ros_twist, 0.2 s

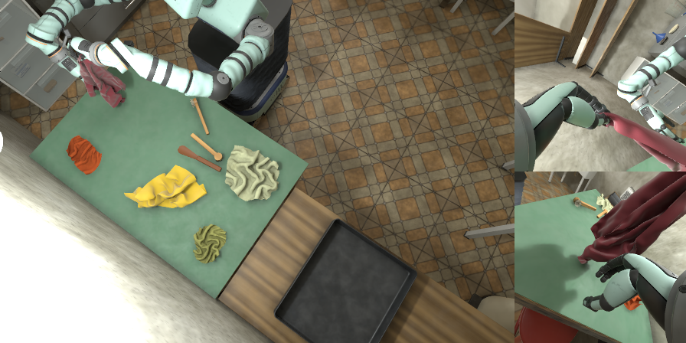R 637 -245 92, 0 0 -100, 18 98 0, 40, tips 13 13 105, 18 66 105, 3 66 105. L 625 -120 345, 27 -51 -82, -10 83 -55, 0, tips 10 -32 105, 18 -40 105, 4 -42 105. Base. Camera 797 667 1245, -20 -15 -97, -57 82 -1

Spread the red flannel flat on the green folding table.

right_twist: {linear: {x: 0.000, y: 0.000, z: 0.000}, angular: {x: 0.00, y: 0.00, z: 0.00}}
right_gripper: {position: 0.040}
right_thumb: {thumb_x: 0.000, thumb_y: 0.000, thumb_z: 0.000}
right_index: {index_x: 0.000, index_y: 0.000, index_z: 0.000}
right_middle: {middle_x: 0.000, middle_y: 0.000, middle_z: 0.000}
left_twist: {linear: {x: 0.000, y: 0.032, z: -0.145}, angular: {x: 0.34, y: 0.15, z: -0.08}}
left_gripper: {position: 0.000}
left_thumb: {thumb_x: 0.000, thumb_y: 0.000, thumb_z: 0.000}
left_index: {index_x: 0.000, index_y: 0.000, index_z: 0.000}
left_middle: {middle_x: 0.000, middle_y: 0.000, middle_z: 0.000}
cmd_vel: {linear: {x: 0.000, y: 0.000}, angular: {z: 0.00}}
